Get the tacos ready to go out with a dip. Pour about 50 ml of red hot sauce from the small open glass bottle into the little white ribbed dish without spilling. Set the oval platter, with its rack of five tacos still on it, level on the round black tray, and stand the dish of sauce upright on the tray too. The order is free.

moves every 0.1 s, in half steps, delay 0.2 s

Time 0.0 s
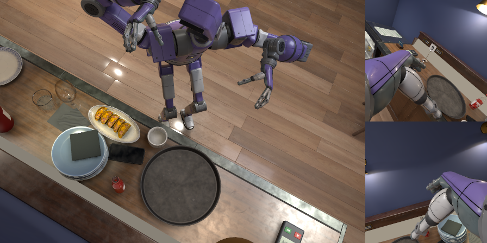C566 R490711410527551419422463450096t515488623i521606624m504606625r487607622e437738479 L592765398425546453448502585096t515512623i521394624m504394625r487393622e668788473

hold
R499494502 L500494500
R499482504e500484508 L499480502e496492493
R498468506498500499500e498466514 L499464504498500499500e494480492
R499454504e500454516 L499452502e493466496
R499444504e504448518 L499444502e492458492
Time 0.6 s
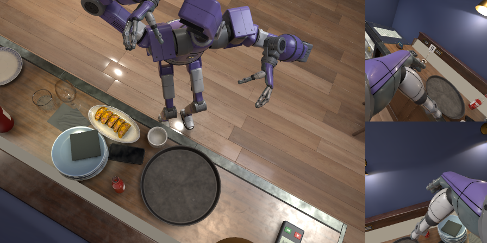C566 R490707411528550418422462450096t515488623i521606624m504606625r487607622e437735481 L592760398425546452448503585096t515512623i521394624m504394625r487393622e667786472

R499446504e504448516 L499446502500500500500e493458494
R499456502498500499500e500454515 L499454502e493460502
R499460502e498454516 L500458500498500499500e494462509
R499460502e498452516 L500460500e493460511
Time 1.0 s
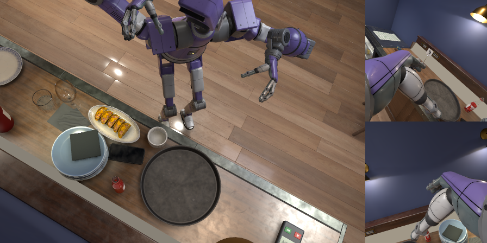C566 R490695412528550418422462451096t515488623i521606624m504606625r487607622e437724484 L592749399425546452448503585096t515512623i521394624m504394625r487393622e666777471

R500460500e498450516 L499462502e493460511
R501460498e498448516 L500462500e491460510
R501468496e498448516 L501468498502500501500e490464514
R502478492502500501500e495448517 L502482494e490470520
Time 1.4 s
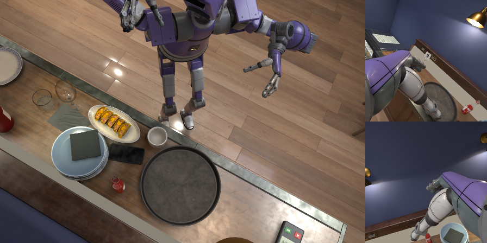C566 R490686412528550418422462451096t515488623i521606624m504606625r487607622e437713488 L592740399425546452448504585096t515512623i521394624m504394625r487393622e664768473

R503494488504500501500e500466508 L502498492502500501500
R503502490
L501506498
hold
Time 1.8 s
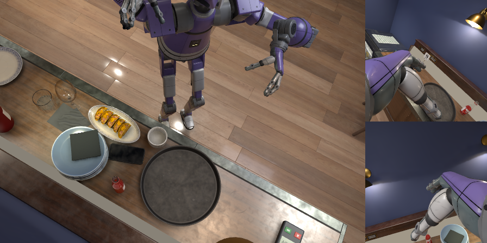C566 R490685410527552419422463450096t515488623i521606624m504606625r487607622e437706490 L592739398425546453448502585096t515512623i521394624m504394625r487393622e663765477

R499498504
hold
R505504497503494495500
R509512490510488486500
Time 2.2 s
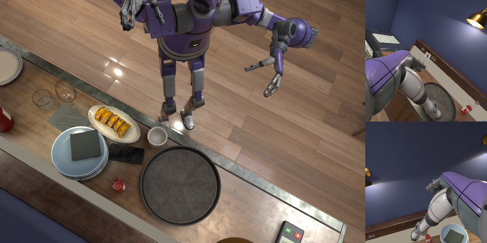C566 R490684410528551419422463450096t515488623i521606624m504606625r487607622e437706490 L592738398425546453448503585096t515512623i521394624m504394625r487393622e663765476

R514520485516478477500 L500498500
R519526482520472470500
R524530479524466463500
R528534479530460456500
